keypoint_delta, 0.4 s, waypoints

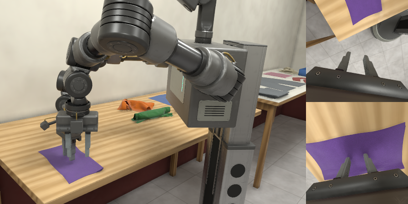R -289 520 979, 0 100 0, -68 0 73, 40. L -192 385 744, 1 100 0, 99 -1 15, 39. Base. Camera 1346, 2 28 96, 100 -7 0

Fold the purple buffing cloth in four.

R500512500500500501499500500 L500500500500499499500499499 B500500500
